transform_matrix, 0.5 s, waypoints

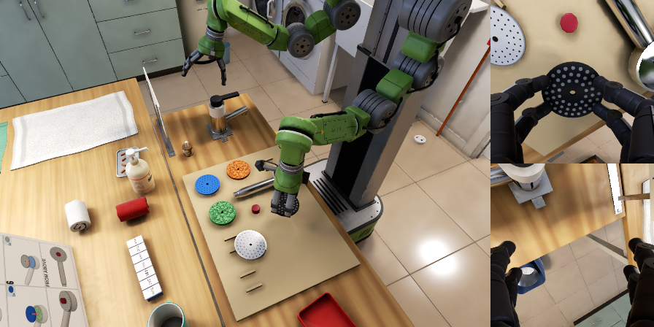R 495 -306 167, 31 -8 -95, 87 -36 32, 126, tips 18 -74 147, 18 74 147, -18 74 147, -18 -74 147. L 490 269 90, 1 1 -100, -73 -68 -1, 49, tips 19 31 146, 18 -34 146, -18 -33 146, -18 35 147. Camera 808 674 825, -29 -60 -75, -89 45 -2
right matrix: 0.370 0.875 0.312 0.495 0.928 -0.363 -0.083 -0.306 0.041 0.320 -0.947 0.167; gripper: 0.126; thumb: 0.018 -0.074 0.147; index: 0.018 0.074 0.147; middle: -0.018 0.074 0.147; ring: -0.018 -0.074 0.147
left matrix: 0.683 -0.731 0.013 0.490 -0.731 -0.683 0.008 0.269 0.003 -0.015 -1.000 0.090; gripper: 0.049; thumb: 0.019 0.031 0.146; index: 0.018 -0.034 0.146; middle: -0.018 -0.033 0.146; ring: -0.018 0.035 0.147

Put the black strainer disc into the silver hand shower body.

right matrix: 0.370 0.875 0.313 0.495 0.928 -0.363 -0.083 -0.306 0.041 0.321 -0.946 0.167
left matrix: 0.683 -0.730 0.003 0.425 -0.730 -0.683 0.000 0.170 0.002 -0.002 -1.000 0.086; gripper: 0.034; thumb: 0.018 0.008 0.138; index: 0.018 0.002 0.133; middle: -0.018 0.003 0.133; ring: -0.018 -0.002 0.134
